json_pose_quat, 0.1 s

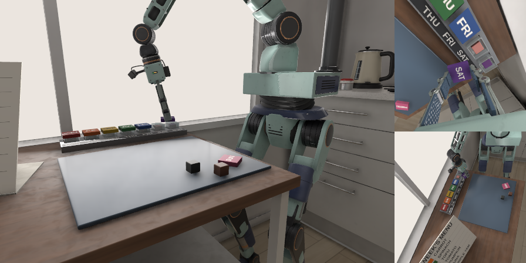R 355 -254 94, -20 13 -97, -54 -84 0, 50. Base. Camera 868 475 235, -66 -72 -23, -74 68 0
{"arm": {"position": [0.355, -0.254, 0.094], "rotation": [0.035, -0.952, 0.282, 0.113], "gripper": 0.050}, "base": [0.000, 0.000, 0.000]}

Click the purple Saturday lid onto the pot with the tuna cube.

{"arm": {"position": [0.354, -0.301, 0.091], "rotation": [0.015, -0.982, 0.153, 0.112], "gripper": 0.040}}
